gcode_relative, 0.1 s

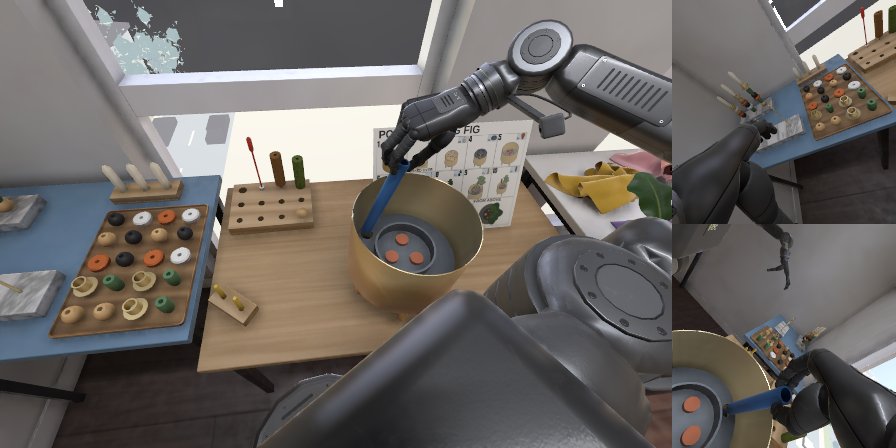R 295 -361 351, 23 20 -95, 32 91 27, 16, tips 16 32 124, 23 64 125, 6 62 124, -10 43 56, -22 42 51. L 371 402 339, 0 0 -100, -97 26 0, 96, tips 14 31 112, 21 -124 112, 4 -125 113, -13 -125 110, -29 -121 89. Base. Head -36 52. Camera 62 -44 676, 48 -36 -80, -59 -81 1

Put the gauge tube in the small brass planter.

T1 G91 G1 X-0.4 Y0.1 Z-1.8 A0.1 B0.3 C0.0 S0.9
